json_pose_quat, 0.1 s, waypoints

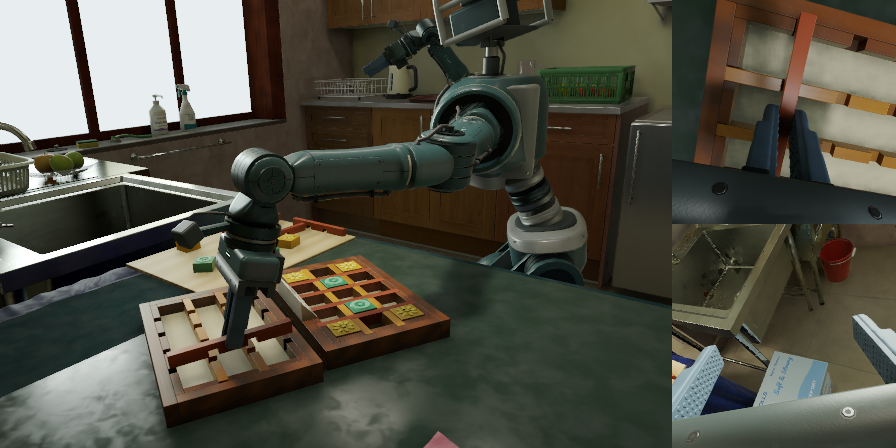R 401 -317 351, 84 16 -51, 12 -99 -11, 110. L 310 807 60, 20 18 -96, 67 -74 0, 11. Base. Camera -9 1340 391, 30 -91 -30, -95 -30 -4
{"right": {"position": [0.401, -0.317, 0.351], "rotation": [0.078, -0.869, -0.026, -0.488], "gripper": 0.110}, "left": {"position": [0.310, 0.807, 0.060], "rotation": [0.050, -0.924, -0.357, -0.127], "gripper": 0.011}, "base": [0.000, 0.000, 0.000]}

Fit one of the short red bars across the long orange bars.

{"left": {"position": [0.310, 0.807, 0.057], "gripper": 0.000}}
